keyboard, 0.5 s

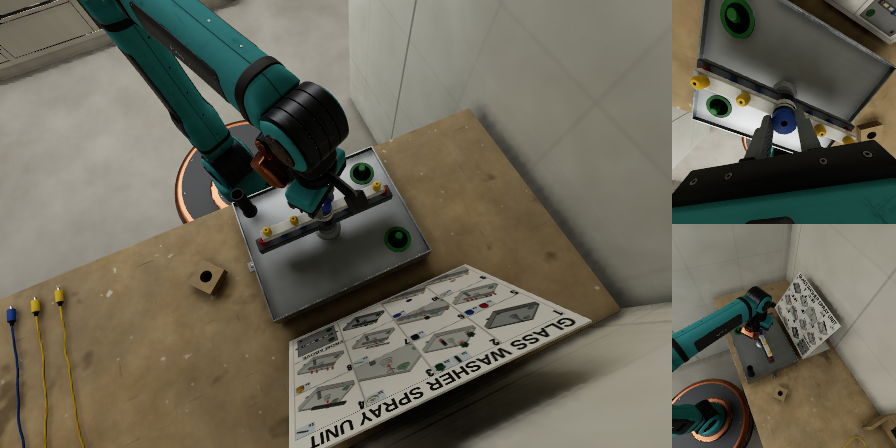R -55 542 247, 0 100 0, -49 0 -87, 31. Camera 712, -5 93 36, 100 6 0

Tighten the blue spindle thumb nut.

> z12
